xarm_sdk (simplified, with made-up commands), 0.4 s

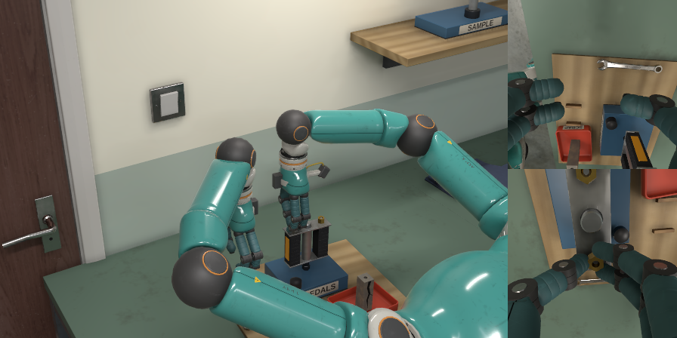R 492 33 1056, -1 1 -100, -96 30 1, 3, tips 0 -11 145, 12 8 147, -12 10 147. L 437 234 1082, 0 1 -100, 97 -26 0, 46, tips 0 32 129, 12 -31 131, -12 -31 131. Base. Camera -500 986 1962, 67 -57 -49, -65 -76 -1
right.set_servo_cartesian([492.2, 33.1, 1056.5, 179.5, 0.2, -107.2])
right.set_gripper_position(19)
right.move_thumb(0.0, -10.9, 144.8)
right.move_index(11.5, 8.1, 146.5)
right.move_middle(-11.5, 10.0, 147.0)
left.set_servo_cartesian([437.4, 233.7, 1082.2, -179.9, -0.4, 75.2])
left.set_gripper_position(310)
left.move_thumb(0.0, 32.1, 129.2)
left.move_index(11.5, -30.9, 130.8)
left.move_middle(-11.5, -31.1, 131.0)
base.move(0.0, 0.0, 0.0)

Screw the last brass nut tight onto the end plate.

right.set_servo_cartesian([490.8, 30.5, 1056.5, 179.5, -0.5, -160.9])
right.set_gripper_position(0)
right.move_thumb(0.0, -3.7, 142.0)
right.move_index(11.5, 2.1, 143.6)
right.move_middle(-11.5, 0.5, 143.5)
left.set_servo_cartesian([437.7, 233.4, 1082.0, -179.9, -0.4, 75.1])
left.move_thumb(0.0, 32.4, 130.1)
left.move_index(11.5, -31.0, 130.7)
left.move_middle(-11.5, -31.2, 130.9)
base.move(-0.1, -0.1, 0.0)
